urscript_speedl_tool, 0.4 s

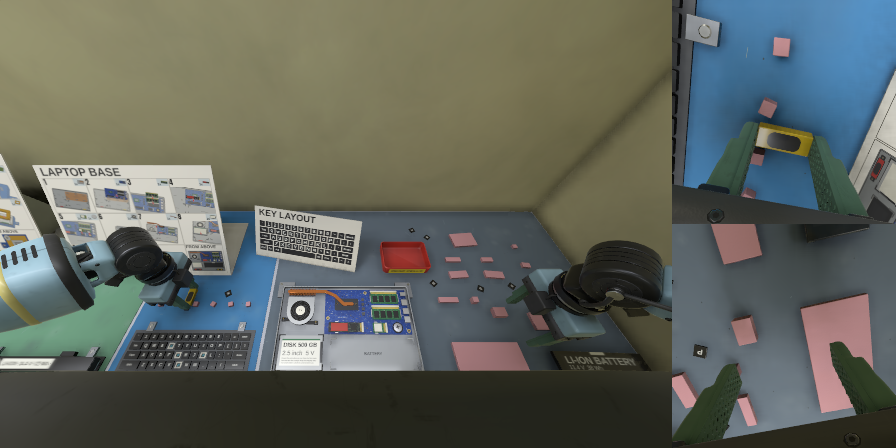R 395 495 148, 0 100 0, 0 0 -100, 75. L -382 570 232, -1 100 -1, -1 1 100, 43. Base. Head 0 50. Camera 587, 0 77 64, 100 0 0

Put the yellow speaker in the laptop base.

speedl(in_tool([0.000, 0.000, 0.000, 0.00, 0.00, 0.00]), a=5) # right
rq_move(81) # right
speedl(in_tool([-0.006, -0.004, -0.031, 0.00, 0.00, 0.00]), a=5) # left
rq_move(167) # left
set_base([0.000, 0.000, 0.000])
set_head([0.00, 0.00])
